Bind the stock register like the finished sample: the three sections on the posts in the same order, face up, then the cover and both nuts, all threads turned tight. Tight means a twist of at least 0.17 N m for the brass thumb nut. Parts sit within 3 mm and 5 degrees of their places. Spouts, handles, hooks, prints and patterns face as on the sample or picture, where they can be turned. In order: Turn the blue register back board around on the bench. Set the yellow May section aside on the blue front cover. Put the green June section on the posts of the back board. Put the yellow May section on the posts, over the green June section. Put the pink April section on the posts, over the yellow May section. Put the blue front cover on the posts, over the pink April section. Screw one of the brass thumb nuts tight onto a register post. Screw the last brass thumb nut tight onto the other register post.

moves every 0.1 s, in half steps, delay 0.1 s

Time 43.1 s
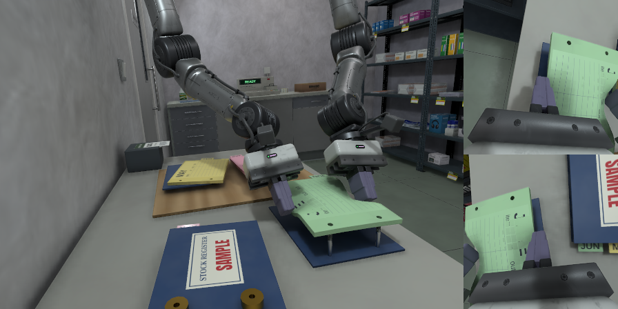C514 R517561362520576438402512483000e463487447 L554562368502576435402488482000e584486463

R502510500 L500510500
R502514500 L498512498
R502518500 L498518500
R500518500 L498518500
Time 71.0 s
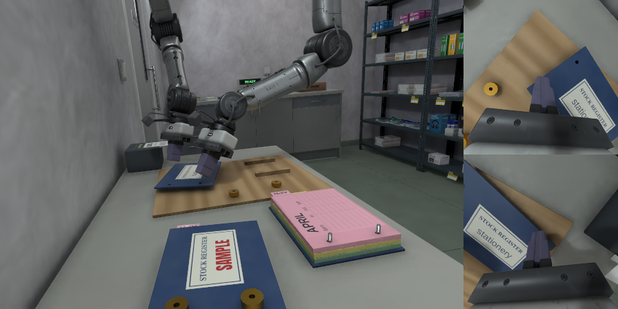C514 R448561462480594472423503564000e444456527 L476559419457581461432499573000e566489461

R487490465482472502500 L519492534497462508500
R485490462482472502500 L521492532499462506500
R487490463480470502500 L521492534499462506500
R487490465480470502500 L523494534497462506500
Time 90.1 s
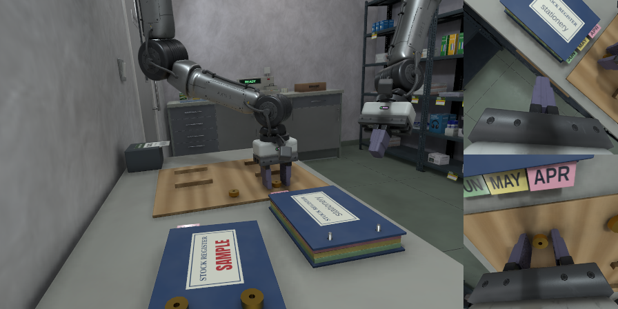C514 R521569415500600500403500476037e454488448 L571548396457581460433501574000e618443450

hold
hold
hold
hold
hold
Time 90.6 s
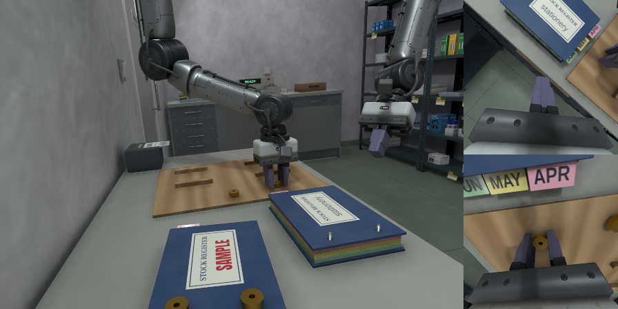C514 R521569415499600500403499476024e455488448 L571548396457581460433501574000e618443450

hold
R500496500
R500484500
R500464500
R500456500
R500464500
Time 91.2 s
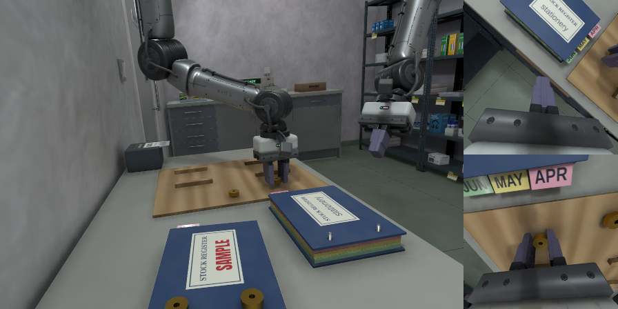C514 R521565415499600500403499476024e453488449 L571548396457581460433501574000e618443450

R500480500e497498510
R500492500
hold
hold
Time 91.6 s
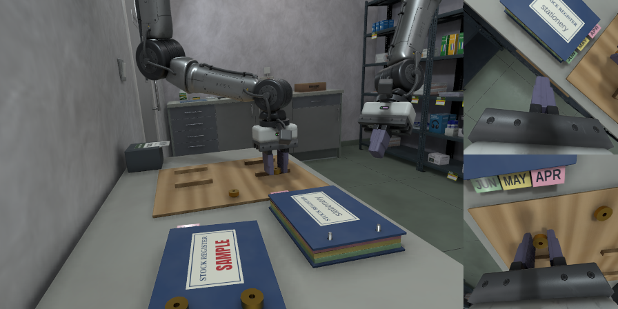C514 R521560415499600500403499476024e452487451 L571548396457581460433501574000e618443450

R503498494500498500500
R505494486
R515486465500496500500
R525480444500494500500
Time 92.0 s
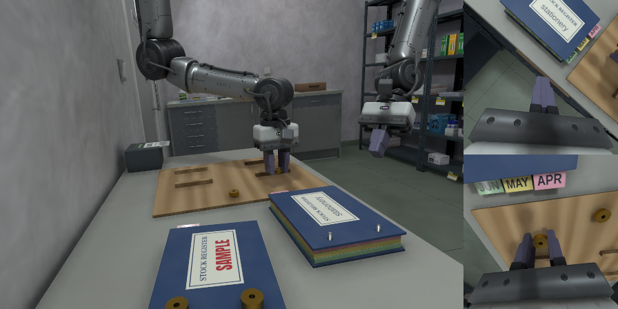C514 R521560414499600500403499475024e452487450 L571548396457581460433501574000e618443450

R535480423500490500500
R539482409500488500500e542506434
R541490401500488500500e549504426
R543496402500490498500e553500423
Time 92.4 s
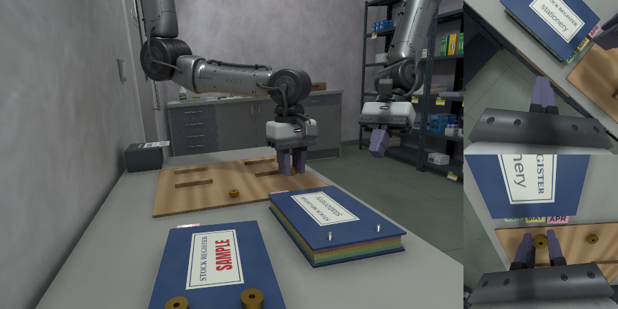C514 R528556397499600500405499468024e458489438 L571548396457581460433501574000e618443450

R543498400500488500500e554494419 L494502497
R543498400500488500500e556488417 L482504494
R541500399500488500500e558482417 L459510488
R541502401500490500500e560476419 L437516482
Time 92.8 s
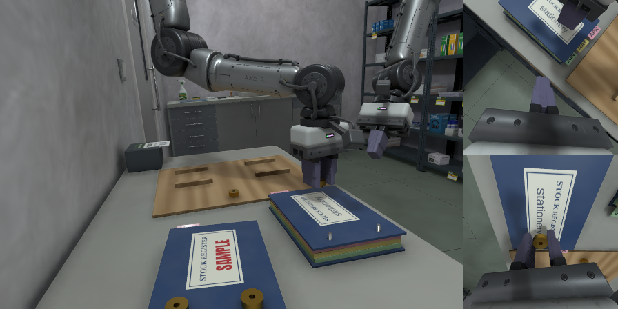C514 R537556376499600500408500460024e470488422 L569549395457581460433501574000e618443450

R539504405500490500500e564468422 L420522478
R538506411500490498500e563464428 L418524476
R533510429500490498500 L418522476
R525512446498492500500 L420524476
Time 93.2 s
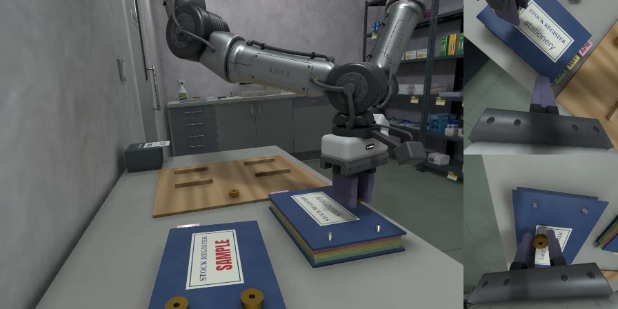C514 R544557357500600501411500453024e482482405 L553553391457581460433500574000e608450447

R515508467 L433526482
R508504483 L449526485
L472524493
L490522497
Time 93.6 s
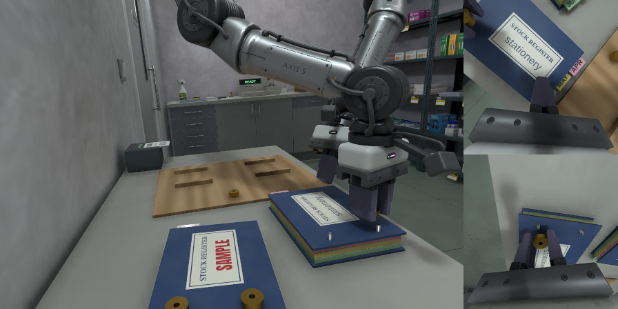C514 R547558351500600500413500451024e490476397 L540558388457581460433500574000e597457443

R500500500 L502518500
L502514500
L498508500
L498510500
